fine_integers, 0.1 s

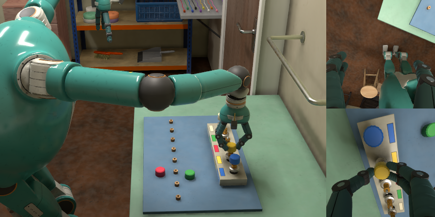R 588 -361 95, 1 0 -100, -90 45 0, 21, tips 0 -19 145, 12 19 146, -12 20 146. L 324 207 313, 0 0 -100, 0 -100 0, 126, tips 0 75 145, 12 -74 147, -12 -74 147. Base. Camera -6 -1393 880, 29 82 -49, 94 -33 0
58847,-36133,9508,-16516,26670,-41,2100,0,-1885,14473,1151,1877,14589,-1152,1973,14586,32366,20651,31269,-31414,-2,12,12610,0,7514,14544,1151,-7407,14654,-1152,-7408,14653,0,0,0

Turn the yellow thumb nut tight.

58764,-36005,9612,-16457,26727,-85,616,0,615,13273,1152,-23,13890,-1152,-27,13886,32326,20691,31286,-31416,-2,3,12610,0,7514,14544,1152,-7407,14654,-1152,-7408,14653,-1,2,1
